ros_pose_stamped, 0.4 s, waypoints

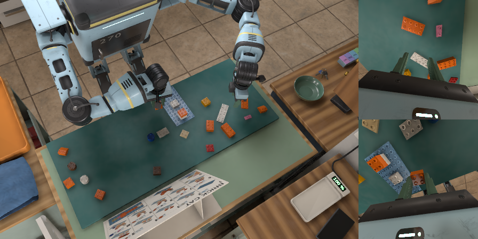R 381 16 884, -1 1 -100, -24 -97 -1, 30. L 532 320 894, -1 0 -100, 87 -50 -1, 49. Base. Camera 981 -294 2019, -38 27 -88, 51 86 4
right_pose: {position: {x: 0.3808, y: 0.0161, z: 0.8836}, orientation: {x: -0.992, y: 0.123, z: 0.007, w: 0.005}}
right_gripper: {position: 0.0303}
left_pose: {position: {x: 0.5322, y: 0.3196, z: 0.8941}, orientation: {x: -0.866, y: -0.500, z: 0.003, w: 0.004}}
left_gripper: {position: 0.0493}
base: {forward: 0.0000, left: 0.0000, turn_left: 0.000}

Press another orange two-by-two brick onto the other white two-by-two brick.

right_pose: {position: {x: 0.3866, y: 0.0924, z: 0.8823}, orientation: {x: -1.000, y: -0.008, z: 0.005, w: 0.008}}
right_gripper: {position: 0.0183}
left_pose: {position: {x: 0.5321, y: 0.3197, z: 0.8940}, orientation: {x: -0.866, y: -0.500, z: 0.003, w: 0.003}}
base: {forward: 0.0001, left: -0.0001, turn_left: 0.000}
